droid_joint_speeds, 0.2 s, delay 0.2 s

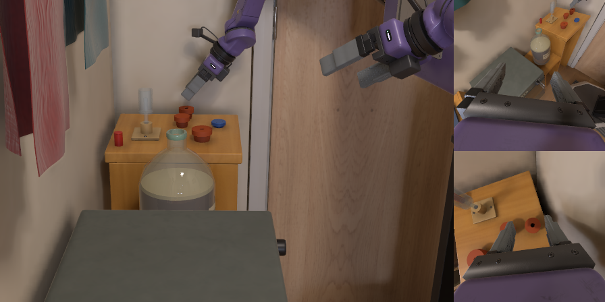R joints 127 5 -25 112 160 -31 45, 526 -457 81, 60 -22 -77, -35 -94 0, 61. L joints 124 114 71 137 96 66 -70, 412 282 317, 55 -63 -55, -84 -42 -35, 94. Torso joints 772. Camera 860 1243 583, -23 -90 -36, -97 24 2

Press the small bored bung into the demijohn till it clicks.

[-0.03, 0.02, 0.00, -0.01, 0.01, -0.03, 0.00, 0.35, 0.00, 0.00, 0.00, 0.01, -0.01, 0.00, 0.01, 0.00, 0.000]
